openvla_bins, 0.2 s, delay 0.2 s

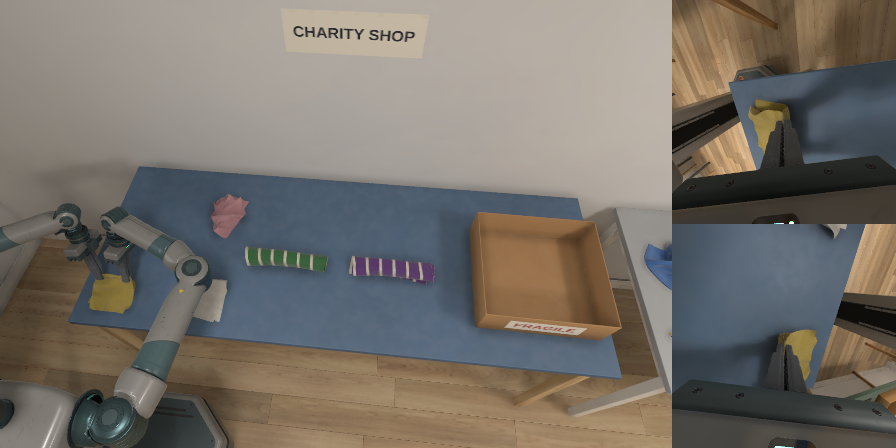R -758 195 1507, -15 81 57, -10 56 -82, 3. L -858 188 1515, 10 83 56, 11 -56 82, 3. Base. Camera 2245, -2 -53 -85

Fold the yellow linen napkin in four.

129 122 140 119 127 129 0 129 122 140 119 128 128 0 128 128 128
